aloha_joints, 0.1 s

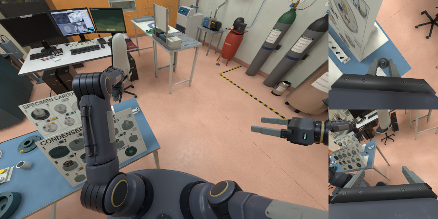R joints 46 -14 -4 109 39 87 91, 313 -327 364, 49 66 -58, 60 -73 -32, 110. L joints -3 48 -27 65 -21 58 -102, 597 416 142, 5 34 -94, 99 -14 1, 29. Torso joints 568. Base. Camera 49 8 726, 63 7 -77, 11 -99 0
[-0.054, 0.839, -0.474, 1.138, -0.373, 1.012, -1.785, 0.26, 0.797, -0.249, -0.078, 1.896, 0.681, 1.519, 1.595, 1.00, 0.568, 0.000, 0.000, 0.000]

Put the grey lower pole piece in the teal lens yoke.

[-0.128, 0.707, -0.508, 1.243, -0.399, 1.071, -1.745, 0.00, 0.797, -0.249, -0.078, 1.895, 0.681, 1.519, 1.596, 1.00, 0.568, 0.000, 0.000, 0.000]
